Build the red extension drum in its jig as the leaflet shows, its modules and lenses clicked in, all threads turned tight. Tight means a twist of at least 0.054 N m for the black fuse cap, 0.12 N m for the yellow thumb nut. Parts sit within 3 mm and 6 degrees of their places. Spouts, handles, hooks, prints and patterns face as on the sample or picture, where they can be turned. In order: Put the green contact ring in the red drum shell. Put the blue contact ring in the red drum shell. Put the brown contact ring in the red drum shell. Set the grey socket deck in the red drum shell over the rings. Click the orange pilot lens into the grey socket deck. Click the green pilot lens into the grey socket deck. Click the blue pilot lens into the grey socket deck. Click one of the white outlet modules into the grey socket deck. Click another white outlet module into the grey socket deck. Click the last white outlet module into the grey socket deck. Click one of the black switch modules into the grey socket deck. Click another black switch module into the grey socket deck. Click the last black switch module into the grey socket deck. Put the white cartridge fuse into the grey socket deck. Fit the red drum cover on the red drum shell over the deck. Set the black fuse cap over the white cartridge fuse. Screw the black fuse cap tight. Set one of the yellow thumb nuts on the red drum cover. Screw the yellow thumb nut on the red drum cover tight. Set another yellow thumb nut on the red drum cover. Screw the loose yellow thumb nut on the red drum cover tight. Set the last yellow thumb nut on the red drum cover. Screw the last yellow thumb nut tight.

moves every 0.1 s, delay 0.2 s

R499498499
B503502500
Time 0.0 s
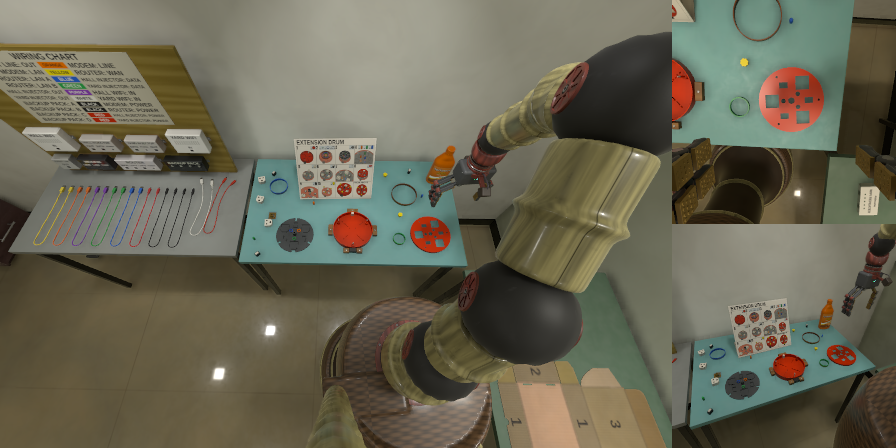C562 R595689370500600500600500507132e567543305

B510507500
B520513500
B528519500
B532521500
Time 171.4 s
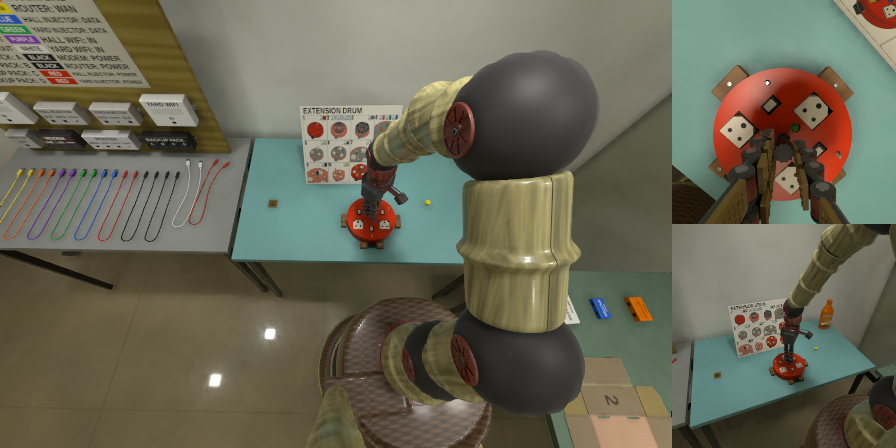C562 R530693364502600502568497574018e538542298

hold
R501500500
R501502500
R501503499
R500504499
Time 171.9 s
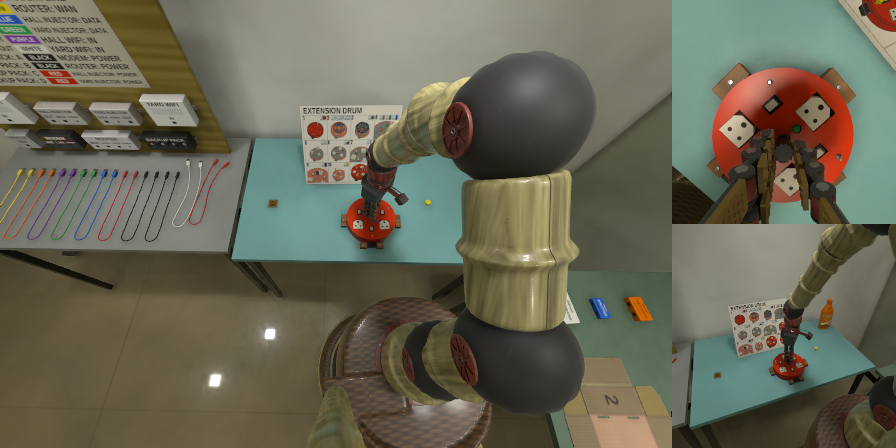C562 R530694364502600502566497575018e538543299

R500504499
R501504499
R501503499
R501502499500500500500
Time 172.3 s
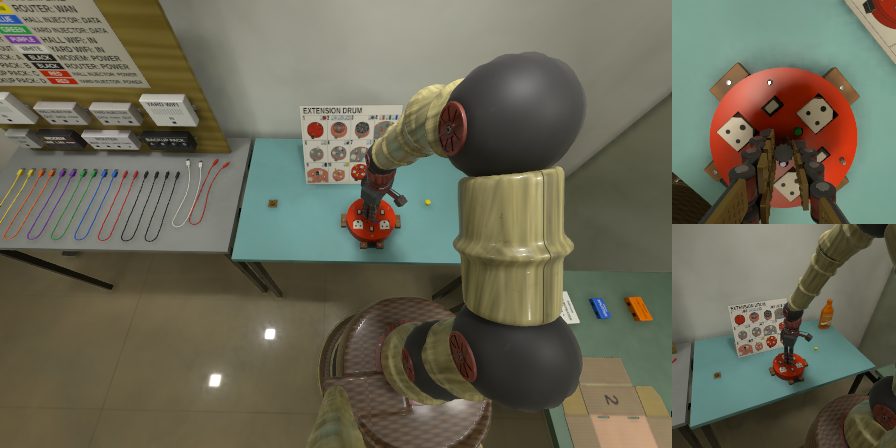C562 R530696364502600502566497575018e538544301

hold
hold
hold
R501500499500500499510
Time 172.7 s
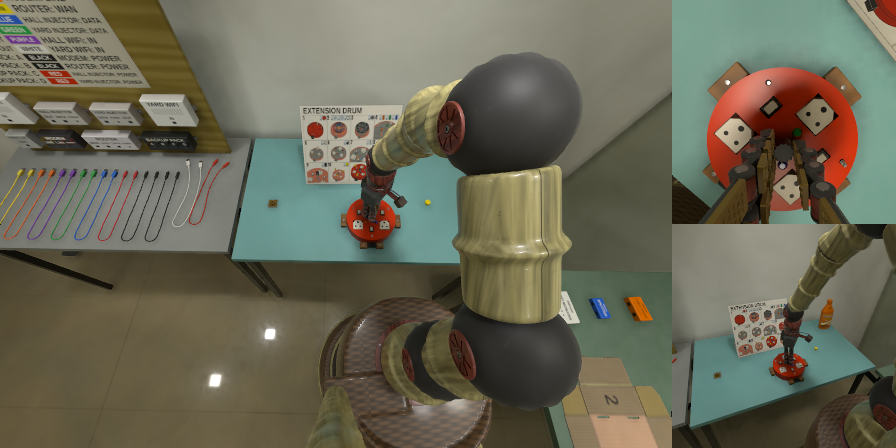C562 R530697364502600502566497575018e538544301

hold
hold
R501500499500500500500
hold
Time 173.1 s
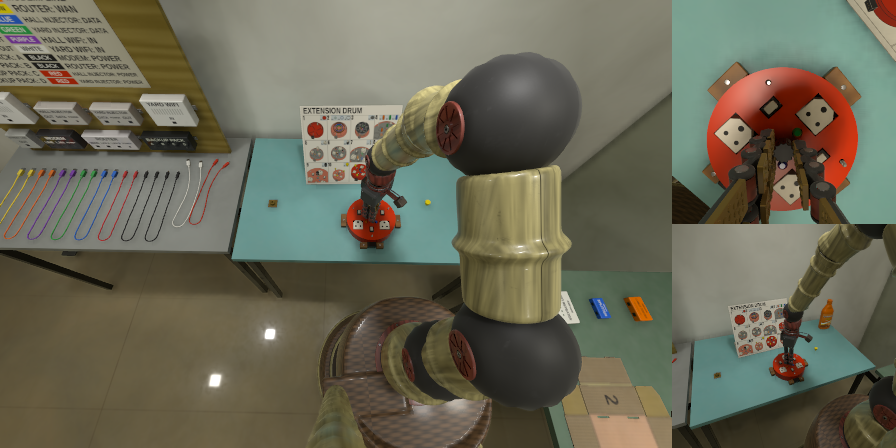C562 R530697364502600502566497575019e538544301

hold
R501498500499500500500
R500497500498500502500
R500497501498500502500
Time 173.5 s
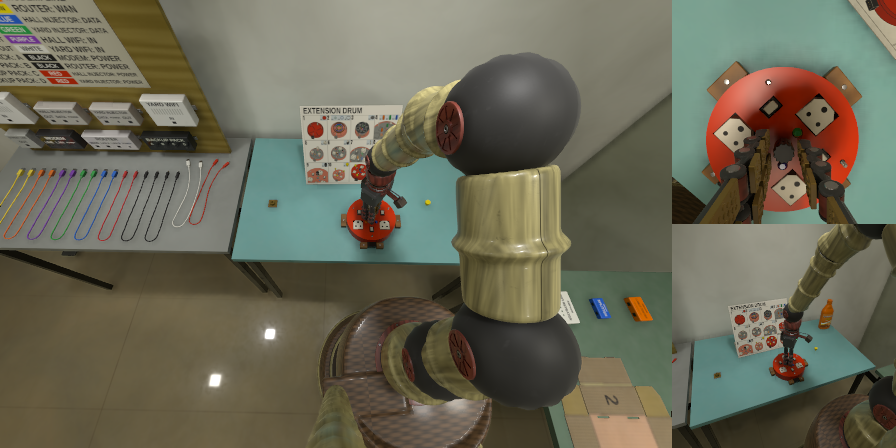C562 R530698364502600502566497575028e538544301

hold
hold
R501498499
hold
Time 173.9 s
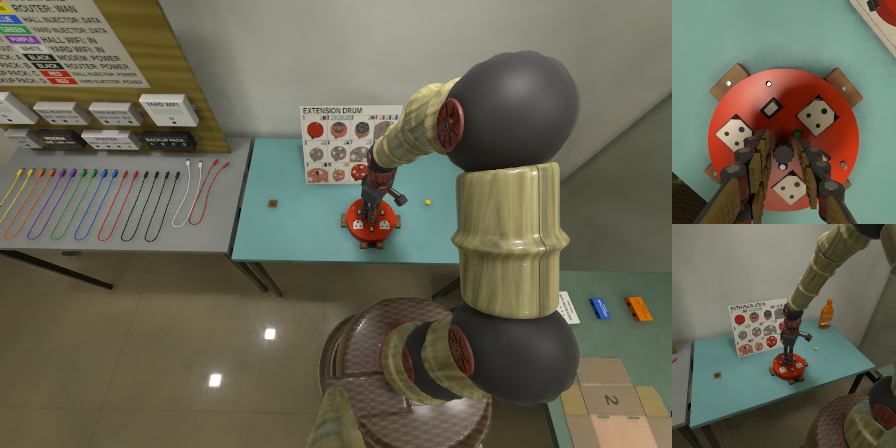C562 R530697364501600500566500575028e538545302

R501498499500497500500
R501499499500480500500
R501499499500459500500
R501499499500445500500
R501498499500442500500
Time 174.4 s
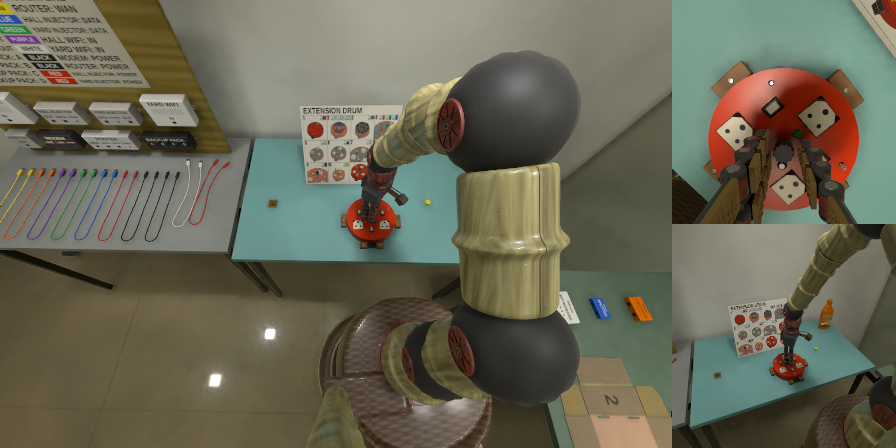C562 R530697364501600500552500585028e538544302

R501498499499442500500
R501498499499442500500
R501499500500442500500
R501499500500442501500
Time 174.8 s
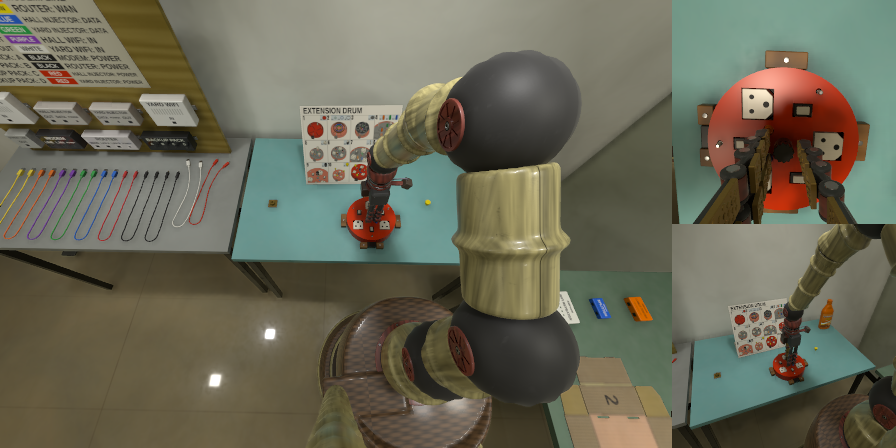C562 R530697364501600500484500599028e538544302

R501499499500442501500
R501498499500444500485
R500498499500459500500
R500498499500480500500
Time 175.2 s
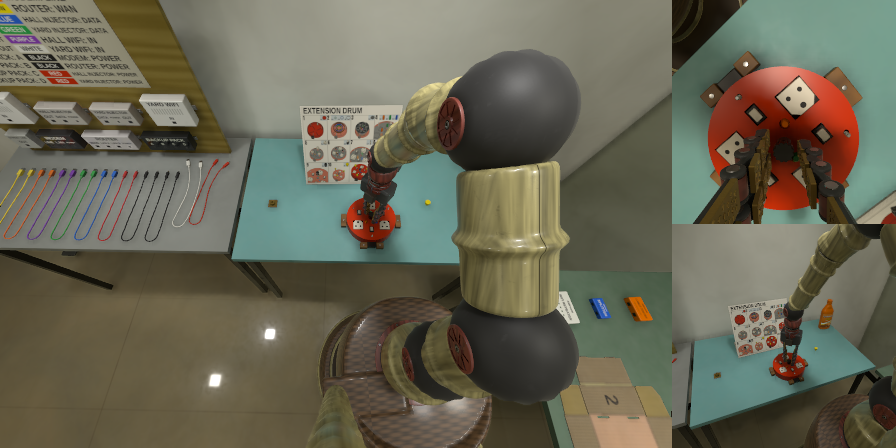C562 R530697364500600500418500557028e538544303

R501499499500513500500
R501499499500541500500
R501499499500557500500
R501499499500560500500
